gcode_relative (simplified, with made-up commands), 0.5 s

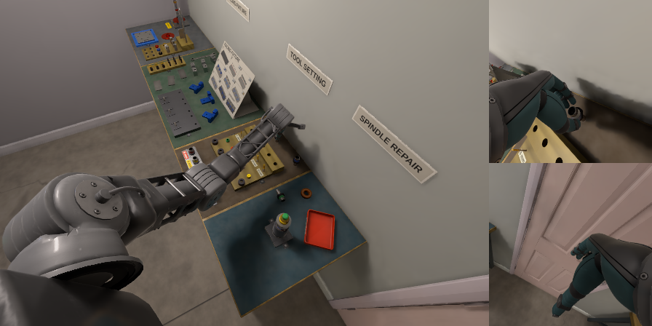R 344 -400 484, 0 0 -100, 100 0 0, 96, tips 15 -12 123, 21 106 124, 4 106 125, -13 107 122. L 614 577 53, 0 0 -100, -55 -83 0, 30, tips 15 -24 125, 24 -69 126, 6 -69 125, -10 -40 66. Base. Head 63 56. Camera 192 63 784, 25 50 -83, 89 -45 0

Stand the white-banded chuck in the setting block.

T2 G91 G1 X0.2 Y0.1 Z-4.6 A0.0 B0.0 C0.0 S0.7
T2 M100 (thumb) 0.0 -6.1 0.0
T2 M100 (index) 0.1 9.4 0.1
T2 M100 (middle) 0.0 6.2 0.3
